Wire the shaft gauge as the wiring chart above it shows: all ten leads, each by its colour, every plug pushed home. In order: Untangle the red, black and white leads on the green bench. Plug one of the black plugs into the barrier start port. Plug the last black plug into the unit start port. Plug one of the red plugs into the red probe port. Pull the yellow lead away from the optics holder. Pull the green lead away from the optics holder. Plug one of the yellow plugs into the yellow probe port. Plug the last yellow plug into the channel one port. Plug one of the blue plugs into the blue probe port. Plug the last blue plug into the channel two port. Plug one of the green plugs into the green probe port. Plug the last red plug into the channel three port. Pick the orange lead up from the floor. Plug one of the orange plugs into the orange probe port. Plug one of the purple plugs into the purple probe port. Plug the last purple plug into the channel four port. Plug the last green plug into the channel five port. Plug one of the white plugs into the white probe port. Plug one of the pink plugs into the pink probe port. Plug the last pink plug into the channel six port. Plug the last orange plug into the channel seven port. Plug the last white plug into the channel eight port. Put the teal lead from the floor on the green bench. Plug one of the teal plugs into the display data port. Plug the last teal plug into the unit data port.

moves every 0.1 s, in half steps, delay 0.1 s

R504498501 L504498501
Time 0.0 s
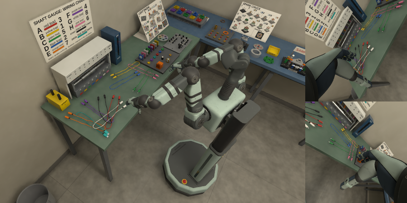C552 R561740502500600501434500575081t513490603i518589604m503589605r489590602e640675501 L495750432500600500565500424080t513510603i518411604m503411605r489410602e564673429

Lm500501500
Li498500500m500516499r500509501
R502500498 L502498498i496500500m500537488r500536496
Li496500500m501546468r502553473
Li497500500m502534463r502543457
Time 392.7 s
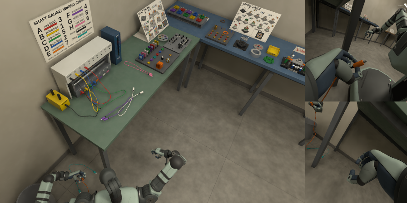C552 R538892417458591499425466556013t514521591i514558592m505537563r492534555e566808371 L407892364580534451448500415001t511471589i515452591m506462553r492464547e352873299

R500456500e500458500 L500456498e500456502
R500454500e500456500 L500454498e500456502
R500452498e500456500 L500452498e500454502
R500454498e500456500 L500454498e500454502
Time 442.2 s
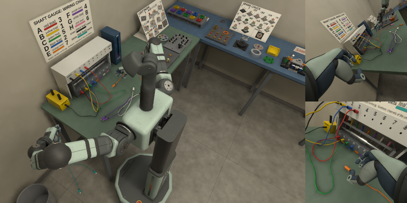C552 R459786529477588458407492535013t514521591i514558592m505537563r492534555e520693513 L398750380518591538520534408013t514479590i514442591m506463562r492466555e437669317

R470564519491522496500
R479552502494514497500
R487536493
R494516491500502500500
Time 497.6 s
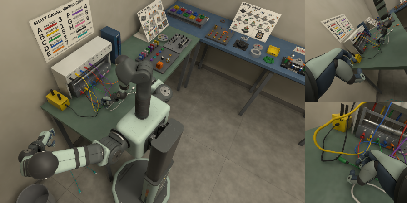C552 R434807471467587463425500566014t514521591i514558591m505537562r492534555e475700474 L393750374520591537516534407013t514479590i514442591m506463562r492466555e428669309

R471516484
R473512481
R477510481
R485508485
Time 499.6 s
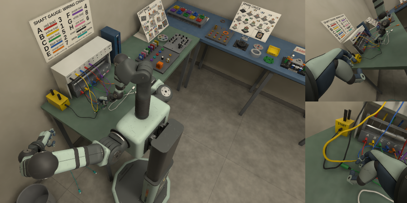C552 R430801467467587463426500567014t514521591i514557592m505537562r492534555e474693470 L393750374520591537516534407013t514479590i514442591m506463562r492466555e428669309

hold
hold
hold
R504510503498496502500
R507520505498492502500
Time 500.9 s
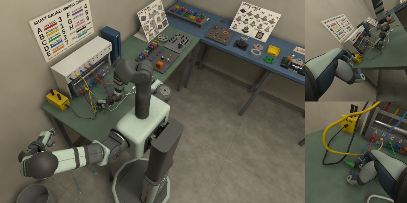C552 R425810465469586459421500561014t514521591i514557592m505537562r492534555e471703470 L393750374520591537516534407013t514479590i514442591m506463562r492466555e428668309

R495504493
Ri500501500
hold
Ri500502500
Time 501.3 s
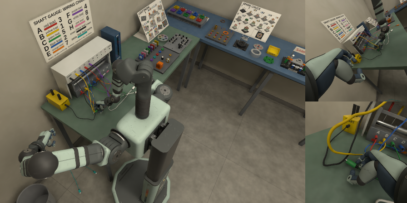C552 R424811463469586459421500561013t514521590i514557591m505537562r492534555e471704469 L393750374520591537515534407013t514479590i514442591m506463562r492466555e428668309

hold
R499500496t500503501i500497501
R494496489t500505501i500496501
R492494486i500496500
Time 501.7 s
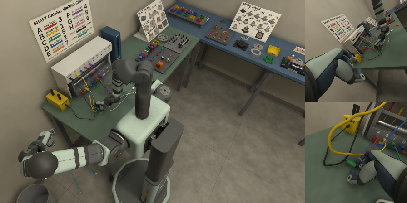C552 R424811463469586459421500561013t514522590i514557591m505537562r492534555e471704469 L393750374520591537515534407013t514479590i514442591m506463562r492466555e428669309

R496496491i501495500
Ri501495500
Rt501501499i501495500
Rt500502499i500497500
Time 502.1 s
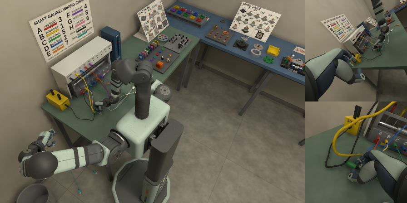C552 R423810461469586459421500561005t514526591i515551592m505537562r492534555e470703468 L393750374520591537516534407013t514479590i514442591m506463562r492466555e428668309

Rt500501499i500497499
R507494503t501505497i501493496m500500498r500500498
R515486509t501510495i502489494m500500497
R526482513t501511495r500500497
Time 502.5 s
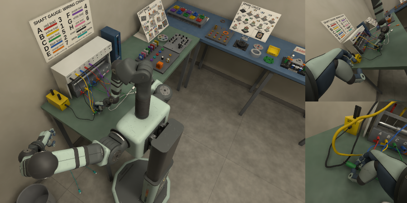C552 R423810461469586459421500561004t514527590i515549592m505537562r492534555e470703468 L393750374520591537515534407013t514479590i514442591m506463562r492466555e428668309

R534482515i502490495m500500497
R538482512r500500498
R542482506m500500497r500500498
R540484502r500500498
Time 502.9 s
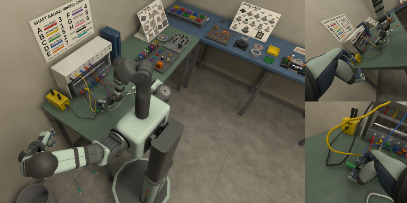C552 R429806464469586459421500561003t514527590i516548591m506537558r492534552e473699471 L393750374520591537516534407013t514479590i514442591m506463562r492466555e428668309

R534486503
R524490501m500500498r500501498
hold
hold
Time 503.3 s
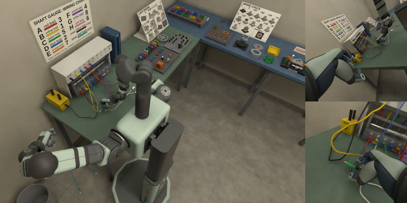C552 R436804464469586459421500561003t514527590i516548591m506537555r492534549e475697473 L393750374520591537515534407013t514479590i514442591m506463562r492466555e428668309

Ri502490494m500501498r500501498
hold
hold
hold
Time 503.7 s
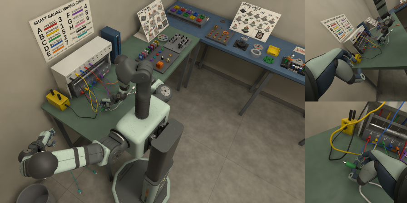C552 R435804464469586459421500561003t514527590i519548591m506538553r492536547e475697473 L393750374520591537516534407013t514479590i514442591m506463562r492466555e428668309

R496502499
R489506496t503511495r500501500
R481508494
R474510495
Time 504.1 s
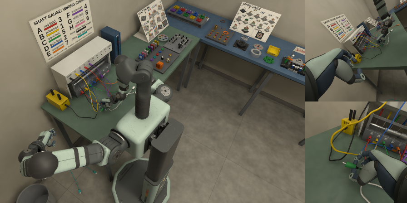C552 R434805464469586459421500561003t513527591i520547591m506538553r492536547e474698472 L393750374520591537516534407013t514479590i514442591m506463562r492466555e428668309

R473510493
R473510493
R475508493
R475508493
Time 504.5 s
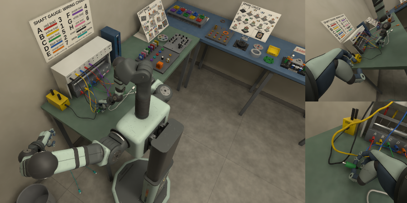C552 R428807462469586459421500561003t513527591i520547591m506538553r492537547e472699470 L393750374520591537516534407013t514479590i514442591m506463562r492466555e428668309

R478508496
R482508497
R490504498
R498500500
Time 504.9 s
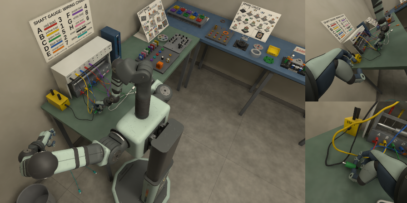C552 R423808461469586459421500561003t513527591i520547591m506538553r492537547e471701468 L393750374520591537516534407013t514479590i514442591m506463562r492466555e428668309

hold
hold
Ri498490495
Rt502509495i497492495m500500501r500499501
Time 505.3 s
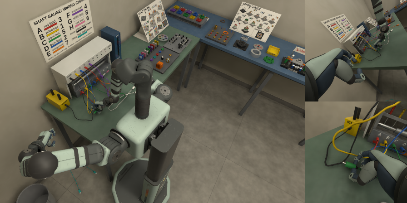C552 R423809461469586459421500561003t513527591i520547591m506538553r492537547e471702468 L393750374520591537515534407013t514479590i514442591m506463562r492466555e428668309

Rt502503499i497499498m500499504r500499504
Rt501496500i497507500m500499507r500498506
Rt500494501i499510500m500500505r500500506
Rt500493501i498510500m500500505r500499504
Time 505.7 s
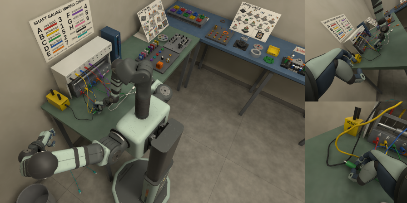C552 R423809461469586459421500561004t514526591i516550591m506537557r492535550e471702468 L393750374520591537515534407013t514479590i514442591m506463562r492466555e428668309

Rt500496500i499505500m500500504r500499503
Rt500499499i500501500
hold
hold
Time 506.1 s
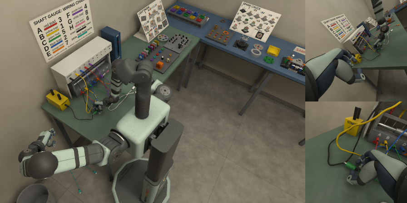C552 R423809461469586459421500561015t514521591i514558591m506537562r492534555e471702468 L393750374520591537516534407013t514479590i514442591m506463562r492466555e428668309

hold
R506494503
R509484506
R514476513498502502500
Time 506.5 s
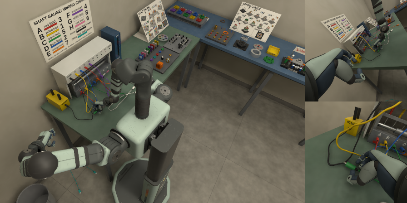C552 R423808461469586459421500561014t514521590i514558591m506537563r492534555e471701468 L393750374520591537516534407013t514479590i514442591m506463562r492466555e428668309

R521472518495502503500
R526476521493502507500
R531480520487502512500
R525490517488502510500
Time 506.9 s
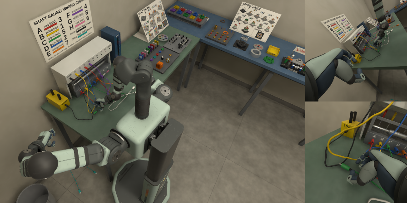C552 R426803464466584457421500562014t514521590i514558591m506537563r492534555e474698472 L393750374520591537516534407013t514479590i514442591m506463562r492466555e428668309

R515496509
R504498501
hold
hold
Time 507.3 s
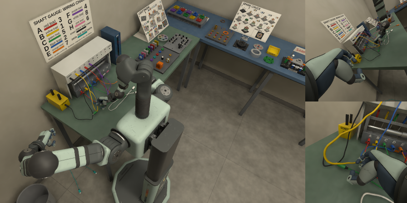C552 R429802466463580453422500562014t514521590i514558591m506537563r492534555e476699476 L393750374520591537515534407013t514479590i514442591m506463562r492466555e428668309

hold
hold
hold
hold
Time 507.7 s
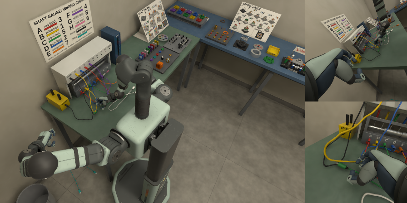C552 R429802466463580453422500562014t514521590i514558591m506537563r492534555e476699476 L393750374520591537516534407013t514479590i514442591m506463562r492466555e428668309

hold
hold
R504508499505498497500
R505518497507498495500
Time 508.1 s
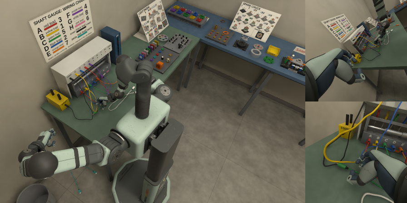C552 R429803466463581454422500562014t514521590i514558591m506537563r492534555e476699476 L393750374520591537515534407013t514479590i514442591m506463562r492466555e428668309

R503524493509498494500
R498526491507498493500
R488520487505500495500
R480516486
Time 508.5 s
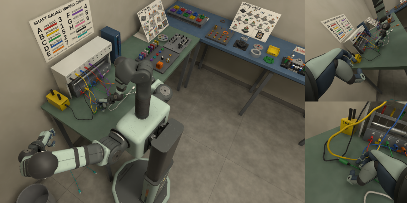C552 R428807465467584457421500561014t514521590i514558591m506537563r492534555e474701473 L393750374520591537516534407013t514479590i514442591m506463562r492466555e428668309

R477512483
R477510481
R483508482
R488506487
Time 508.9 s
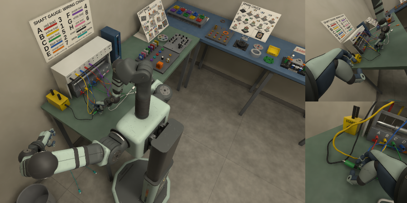C552 R423810461468585458421500562014t514521590i514558591m506537563r492534555e471703470 L393750374520591537516534407013t514479590i514442591m506463562r492466555e428668309

R495504493
hold
hold
hold
